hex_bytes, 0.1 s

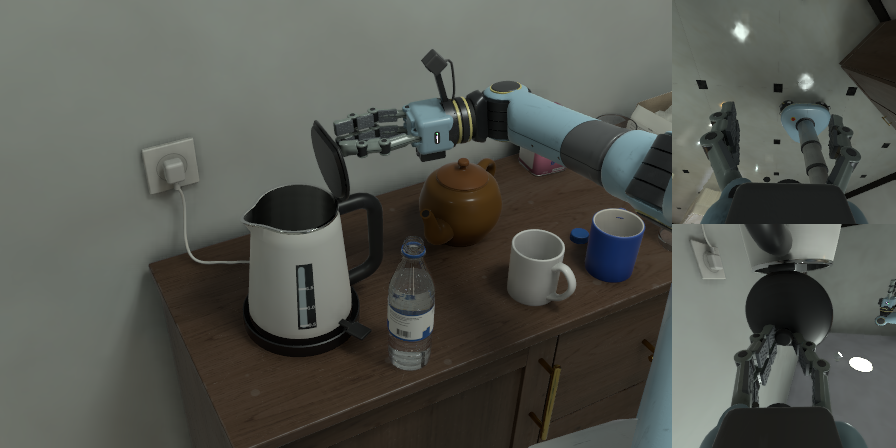R -4 549 929, -98 8 -18, 18 -1 -98, 22. L -441 597 227, 0 100 0, 45 0 89, 104. Camera 849, -2 59 80, 100 3 0

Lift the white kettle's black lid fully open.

8008007FF7EC8007FD677800801800800800800000
